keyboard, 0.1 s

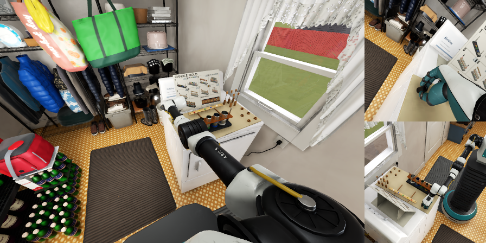R -51 594 704, 0 100 2, -26 -2 97, 11, tips 15 33 125, 24 59 126, 6 59 126, -10 41 66, -22 39 59. Base. Head -26 43. Camera 1555, 1 67 74, 100 -1 0

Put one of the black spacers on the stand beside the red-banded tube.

> d1 r11 x11
